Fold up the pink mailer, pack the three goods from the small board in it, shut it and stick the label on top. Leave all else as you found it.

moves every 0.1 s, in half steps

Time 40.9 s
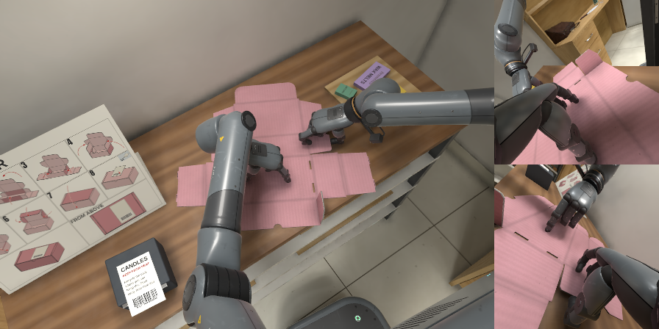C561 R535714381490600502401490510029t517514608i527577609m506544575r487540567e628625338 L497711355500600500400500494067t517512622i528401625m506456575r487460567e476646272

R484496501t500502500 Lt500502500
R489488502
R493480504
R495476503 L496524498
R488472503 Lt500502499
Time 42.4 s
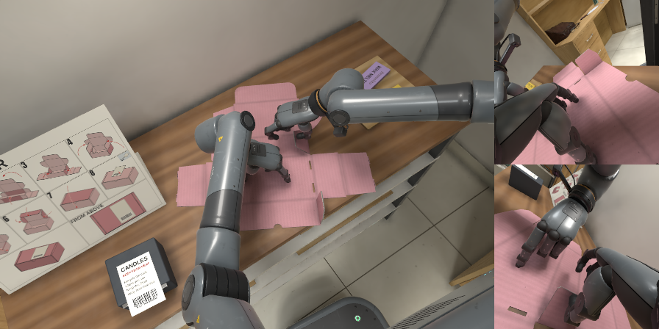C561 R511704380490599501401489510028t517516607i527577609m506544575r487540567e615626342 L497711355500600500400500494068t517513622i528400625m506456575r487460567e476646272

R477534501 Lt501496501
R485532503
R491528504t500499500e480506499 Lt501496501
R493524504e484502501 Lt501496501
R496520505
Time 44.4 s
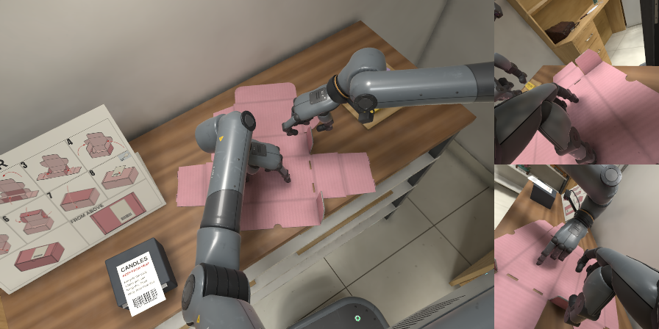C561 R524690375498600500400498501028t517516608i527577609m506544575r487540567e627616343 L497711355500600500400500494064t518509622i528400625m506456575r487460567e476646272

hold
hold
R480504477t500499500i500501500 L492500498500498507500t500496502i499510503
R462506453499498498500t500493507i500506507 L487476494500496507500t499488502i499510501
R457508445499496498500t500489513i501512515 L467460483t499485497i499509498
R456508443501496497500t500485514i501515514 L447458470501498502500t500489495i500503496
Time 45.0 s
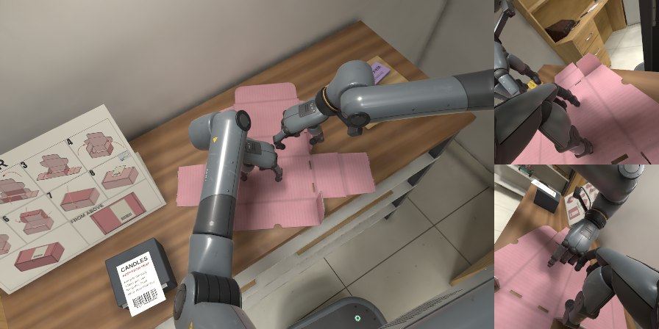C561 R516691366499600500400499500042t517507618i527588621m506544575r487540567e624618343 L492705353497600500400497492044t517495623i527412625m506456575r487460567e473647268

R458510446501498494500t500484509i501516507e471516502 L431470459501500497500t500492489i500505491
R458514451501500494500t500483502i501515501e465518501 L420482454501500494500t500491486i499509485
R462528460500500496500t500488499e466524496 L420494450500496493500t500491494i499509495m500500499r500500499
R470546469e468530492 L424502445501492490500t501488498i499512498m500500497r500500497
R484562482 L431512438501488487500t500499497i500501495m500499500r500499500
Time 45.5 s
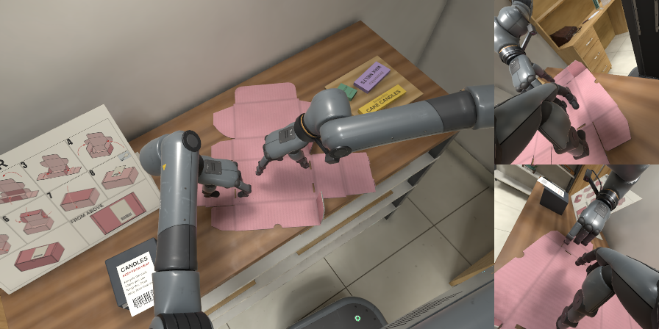C561 R507699354503600500400503499070t517488622i529605624m506544575r487540567e615624343 L472703338505600501401505488023t518481612i526426615m506456573r487460565e464648255

R496566493 L441518438500486486500t500500499i500500498m500499500r500499500
R501542497 L465512461499490491500t500494498i500505498m500500498r500500498
R502514499 L490504488t500503500i500498499m500500501r500500501
Lt500497499i500503497m500501500r500501500
Lt500505498i501495497m500500502r500500502
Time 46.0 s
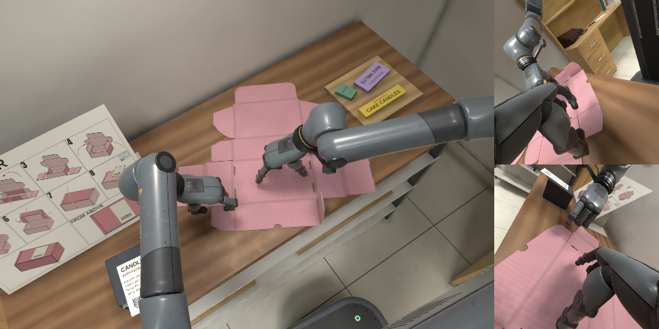C561 R507707354503600500400503499071t517487622i529605624m506544575r487540567e612629340 L466705331510599502402510482023t517481609i526426610m506456574r487460566e461649246

hold
hold
Li500499500
R501496497
hold
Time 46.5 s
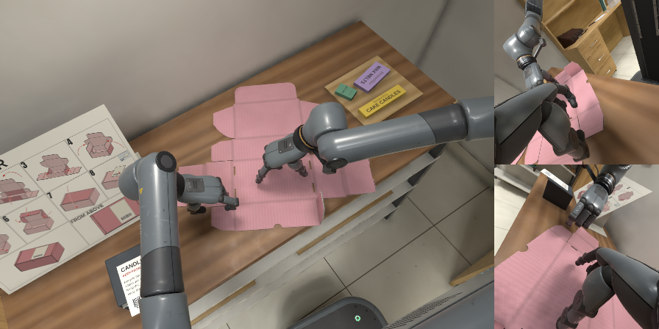C561 R507706354503600500400503499071t517487622i529605624m506544575r487540567e613629340 L466705331510599502402510482028t517484607i527423609m506456575r487460567e461649246

R502498499
hold
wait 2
R500502500 L500506500
R502516499 L500530500
R504532500 L502552499500498500500
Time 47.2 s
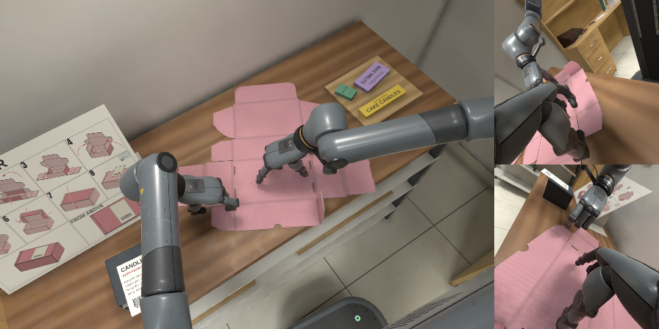C561 R507707353503600500400503499071t517487622i529605624m506544575r487540567e613629340 L466707331510599502402510482028t517484607i527423609m506456575r487460567e462650247

R504536500 L503552501
R502530499 L506538501
R503524498501500497500 L510518501
L513506501
L513506501
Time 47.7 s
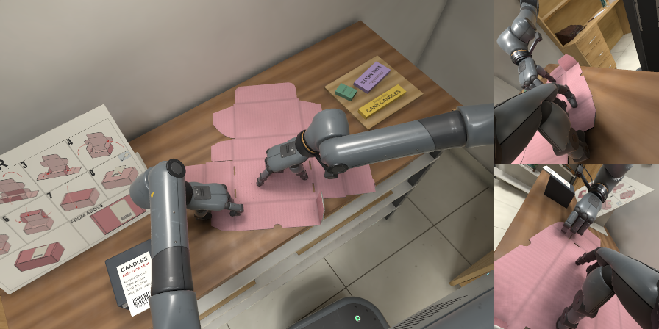C561 R507711354501600500400501499071t516487622i529606623m506544575r487540567e612631339 L468715331509600502402509481029t517485608i527423609m506456575r487460567e464651248

R502522499t501499500 L514504503
L514500503t500499500
L514494503
Rt501501500 L511490502t501497499
Ri500501499 L511484502t501496498
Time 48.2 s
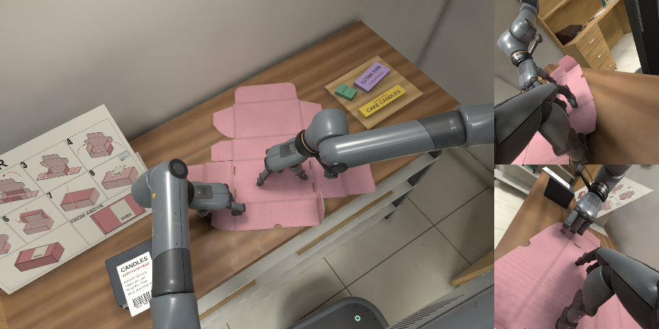C561 R507711354500600500400500499071t517486622i529604624m506544575r487540567e613631339 L469713331509600502402509481032t516488609i527423609m506456575r487460567e464651247

L514478503t501495498
Ri500500499 L517474504
Rt501501501i500498501 L523472502t502494497
Ri500495502 L528470503t502493497
Ri499494502 L537470502t502493497
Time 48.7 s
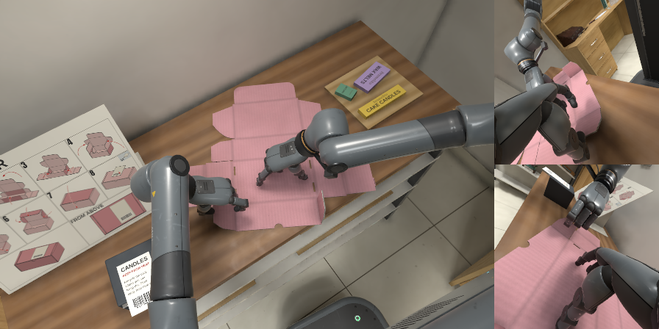C561 R507711354500600500400500499071t517486621i529604624m506544575r487540567e613631339 L472706331510600502402510481028t518483607i527423609m506456575r487460567e464651245

Rt501502501i499492502 L535472503t500499499
Ri499490503 L538478504t499502501
Ri499489503 L541488504t499503501
Ri499488503 L544498505
Ri499487503 L544506505
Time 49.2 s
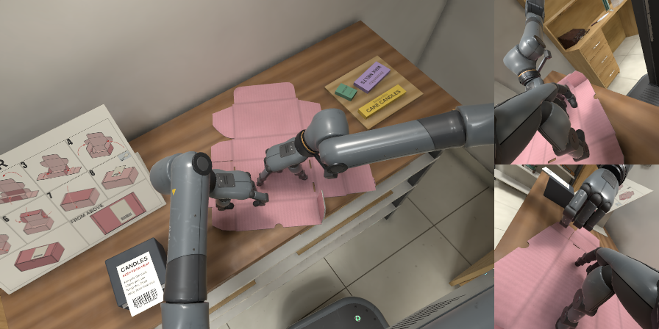C561 R507711354499600500400499499071t517486621i529603624m506544575r487540567e613631339 L484701332510600502402510481028t517484607i527423609m506456575r487460567e466654243

L540516503
Rt502503501 L535524503
L528528503
Rt501503501 L521530503
Rt501503501 L514530503
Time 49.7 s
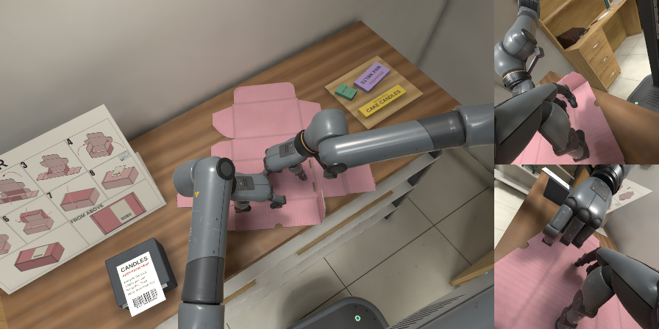C561 R506711353499600500400499499070t518487622i529602625m506544575r487540567e612631339 L494707332510600502402510481028t517484607i527423609m506456575r487460567e470656243

L509526503
Rt500503501 L505522504
L502518503
L499510503
hold
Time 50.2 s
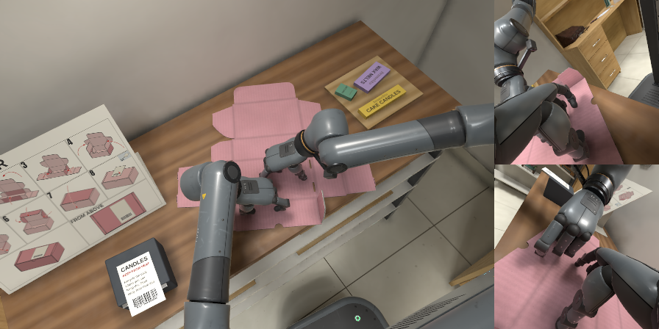C561 R506711353499600500400499499069t517487622i529602625m506544575r487540567e612631339 L495712332510600502402510482028t517484607i527423609m506456575r487460567e472656244

L498502501
Rt500503501
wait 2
L498502504
L497502507
Rt500503501
hold
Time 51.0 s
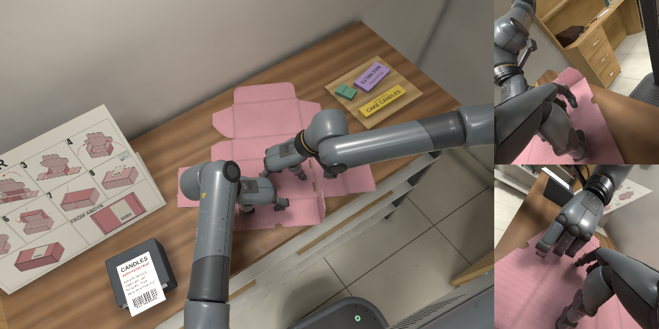C561 R506711353499600500400499499069t517487622i529602625m506544575r487540567e612631339 L495712333510600502402510482028t517484607i527423609m506456575r487460567e472656244

hold
L496478500
Rt500503501 L488458500
L460466500
L431484500
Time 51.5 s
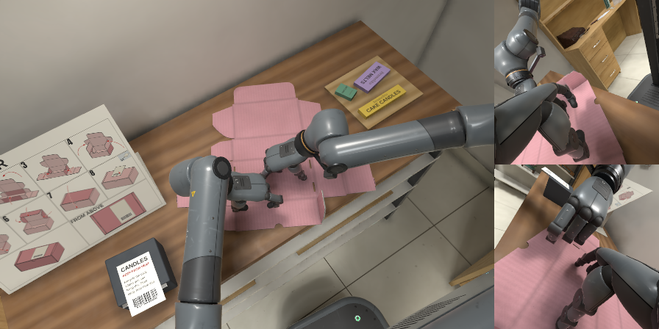C561 R506711353499600500400499499069t517487622i529602625m506544575r487540567e612632339 L489705332510600502402510481028t517484607i527423609m506456575r487460567e469655243

L417496501
L412502500
L412502500
L419502500
L449502502
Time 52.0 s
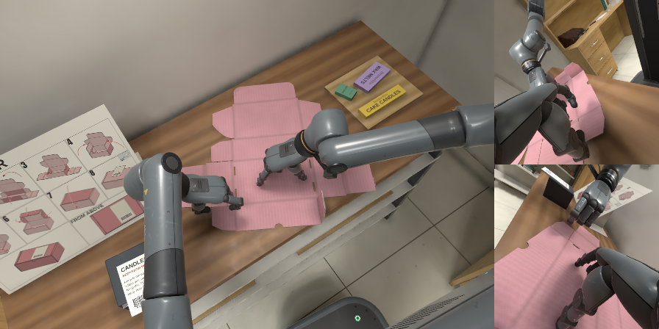C561 R506711353499600500400499499069t517487622i529601625m506544575r487540567e612631339 L467705331510599502402510481028t517484607i527423609m506456575r487460567e462650246

hold
L497502502
hold
L499502503
hold
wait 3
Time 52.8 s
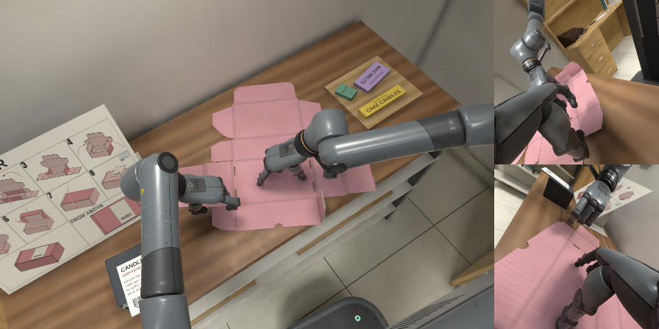C561 R506711353499600500400499499069t517487622i529601625m506544575r487540567e612631339 L466705331510600502402510481028t517484607i527423609m506456575r487460567e461649246

L499502503
L499510503
Rt500502501 L501534502499498498500
L501556502
L502552503500498500500
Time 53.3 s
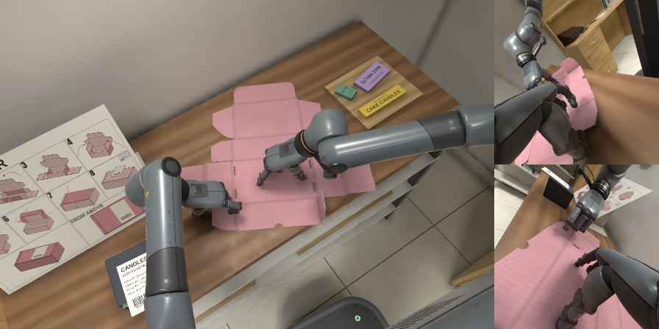C561 R506710353499600500400499499069t517487622i529601625m506544575r487540567e612631339 L467713331511599501403511480028t517484607i527423609m506456575r487460567e462650247

L504536502
L508518502
L513510501
L518508502
L520506501
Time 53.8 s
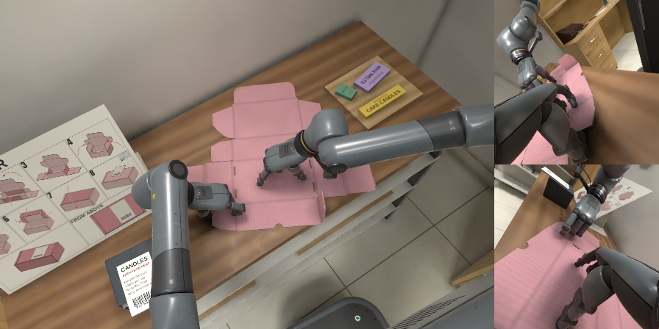C561 R506710353499600500400499499068t517487622i528600625m506544575r487540567e612631339 L469715331509600502402509480029t517485608i527423609m506456575r487460567e464651247

L518502502
L511496502t501500500
L502488503
Rt500501500 L499484503
L503480501
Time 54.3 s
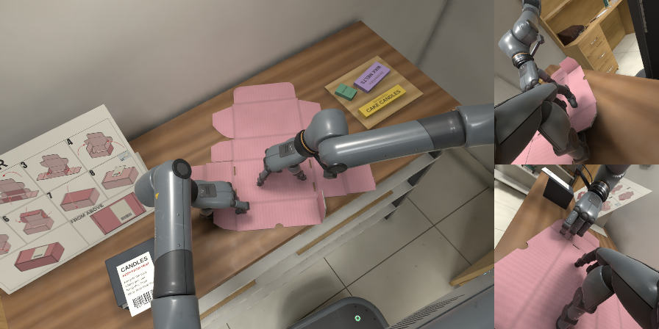C561 R506710353499600500400499499068t517488622i528600625m506544575r487540567e612631339 L471712331510599502403510480029t518485608i527423609m506456575r487460567e464651246

L507474500
L512470504
L518468505
Rt500500499 L524470504t499499500
Rt499498499 L531472504
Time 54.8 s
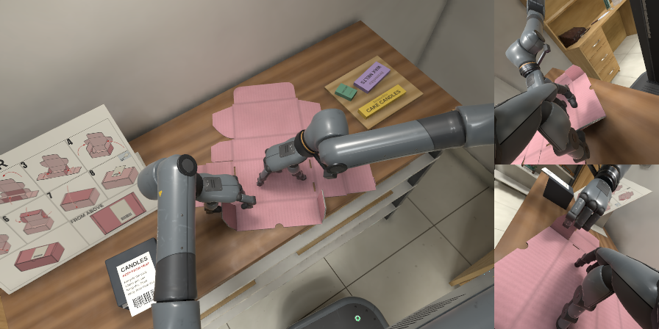C561 R506710353499600500400499499068t517488621i528600625m506544575r487540567e612631339 L476703332510599502403510480029t517485608i527423609m506456575r487460567e464652244

Rt499497498 L541480504e516510495
Rt499495498 L545488504
L545498504
Rt501501501 L544508505
Rt501503502 L541518504
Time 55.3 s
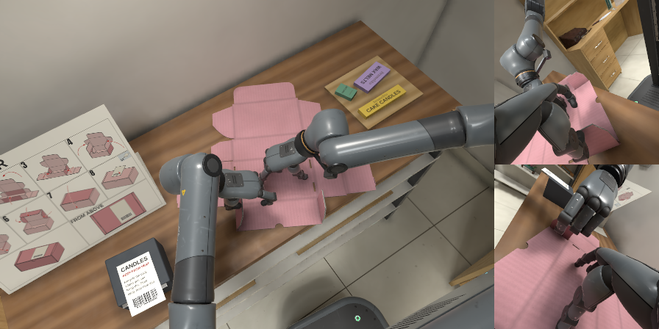C561 R506711353499600500400499499071t516485620i528601625m506544575r487540567e613631339 L489702332510599502403510480028t517484608i527423609m506456575r487460567e468654243

L537526505
Rt500502501 L528530506
L522532505t501500500
Rt500502501 L514530503
Rt501503501 L508526502
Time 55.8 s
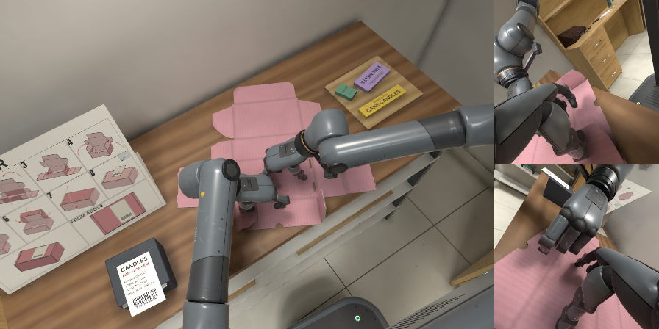C561 R506711353499600500400499499070t517486621i529601625m506544575r487540567e613631339 L496709333510599502403510480028t517484608i527423609m506456575r487460567e472656244

L504522502
L502518503
Rt500503501
hold
Lt500501500
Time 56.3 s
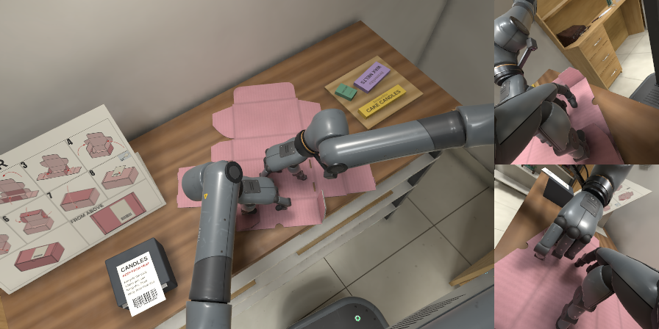C561 R506710353499600500400499499069t517487621i529601625m506544575r487540567e613631339 L496712333510599502403510480028t518484608i527423609m506456575r487460567e472657244

Rt500502500
Rt500500499 Lt499501500
Rt500499499
Rt500496498 L497502502
Rt500498500
Rt500500501 L497502502
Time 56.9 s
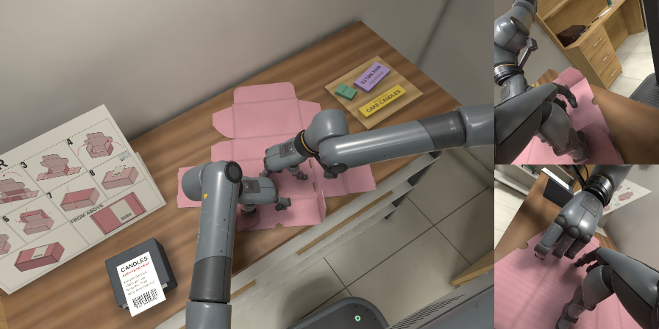C561 R506711353499600500400499499071t517485620i529601625m506544575r487540567e613631339 L496712333510599502403510480029t517485608i527423609m506456575r487460567e472657244

Rt500502502
hold
Rt500502501 Lt500499500
Rt500503501
L496498500501500502500t500497500i499503500
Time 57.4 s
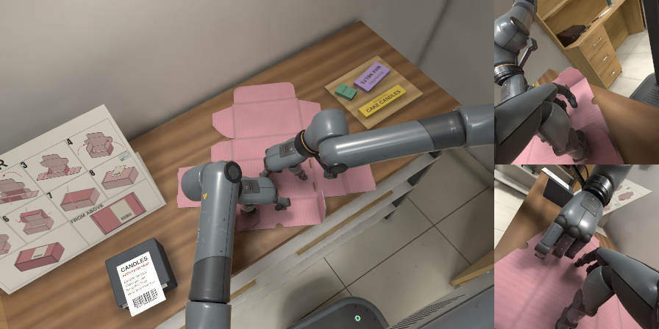C561 R506711353499600500400499499070t517486621i529601625m506544575r487540567e613631339 L496712333510599502403510480028t517484608i527423609m506456575r487460567e472657244

L486484497505504511500t500495500i499505500
Rt500503501 L474472493508508519500t500495500
L465476490506510520500i499505500
L459490488503508519500t500498500i499505500
Rt501503501 L456500491499508517500t500498500i499505500
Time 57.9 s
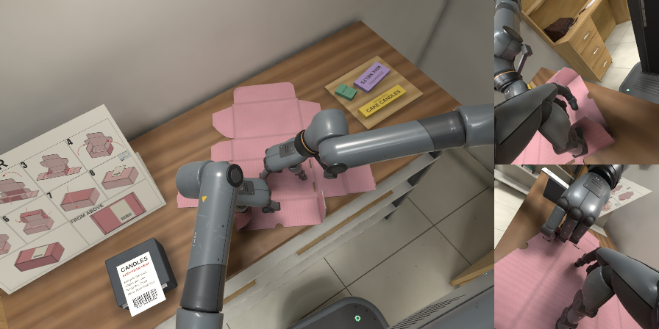C561 R506710353499600500400499499069t517486622i529601625m506544575r487540567e612631339 L488707330495600507401496487019t517479608i526430609m506456575r487460567e468655240

L456504491496508517500t500498500i499505500
L454504492496506517500t500497500i499505500
L460502493498506516500t500497500i499505500
L477502498t500496500i499505500
Rt500503501 Lt500496500i499505500
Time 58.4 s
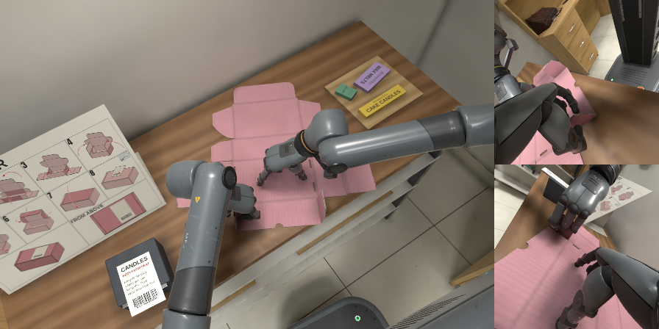C561 R506710353499600500400499499069t517487622i529601625m506544575r487540567e612631339 L478707328482598506402483493011t517474608i525438609m506456575r487460567e463652239

Lt500496500i499505500
Lt500496500i499505500
Lt500497500i499505500
Lt500497500i499505500
Lt500496500i499505500
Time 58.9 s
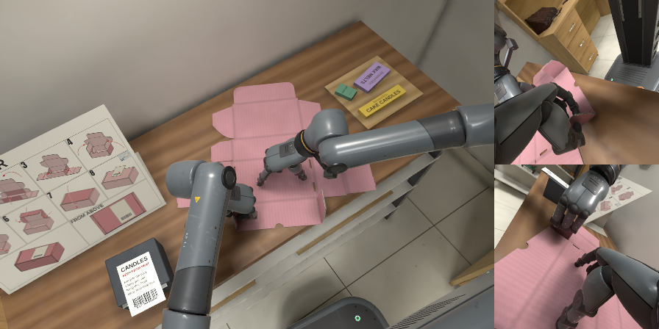C561 R506710353499600500400499499069t517487622i529601625m506544575r487540567e612631339 L477707328482598506402483493002t517469608i525446609m506456575r487460567e463652239

Lt500495500
L499498506t500495500
L499494510t500499499i500502499
L498490516t501497497i500505496m500500498r500500498
L498488518t501494496i499508495m500500497r500500497
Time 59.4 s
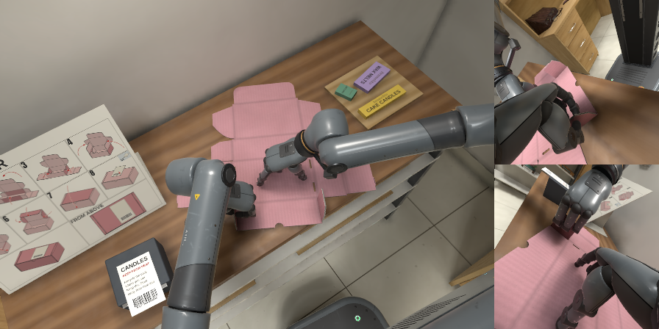C561 R506710353499600500400499499069t517487622i529601625m506544575r487540567e612631339 L478706329482598506402483492000t517466608i524449609m506456575r487460566e463652241

L497488521t501493496m500500497
L496488527t501492496i499508495m500500497r500500497
L495490529m500500497r500500497
L496492531m500500497r500500497
L496496534m500500497r500500497
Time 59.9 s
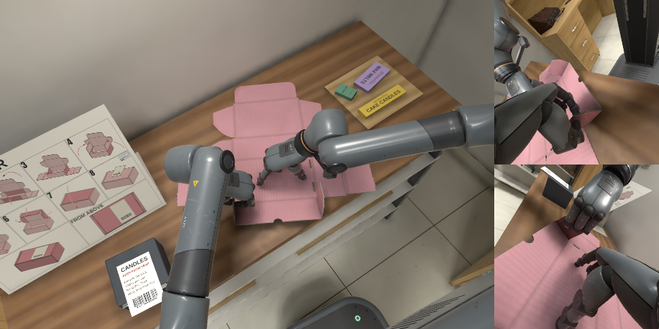C561 R506710354499600500400499499068t517488622i529601625m506544575r487540567e612631339 L477703334482598505402483492000t518465608i524449608m506456569r487460561e463650247

L495500537
Rt500502500 L495502537m500500497r500499497
L494504535
Rt500501500 L494508535i499507497m500500497r500499498
L494510535
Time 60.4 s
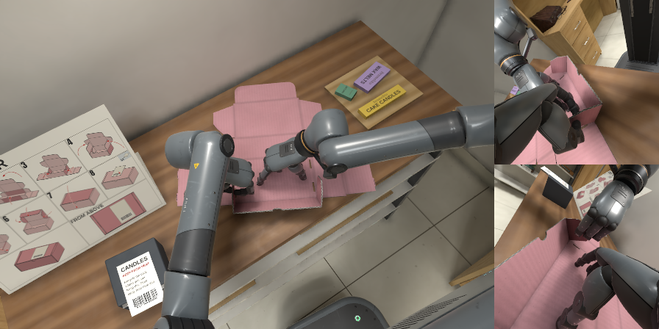C561 R506710354499600500400499500068t517488622i529601625m506544575r487540567e612632339 L477703342482598505402483492000t518465607i524450608m506456565r487458558e464648255

Rt500501500 L495514532
L495516529m500499499r500499499
Rt500502500 L494518528
Rt501504500 L495518525
L496518519
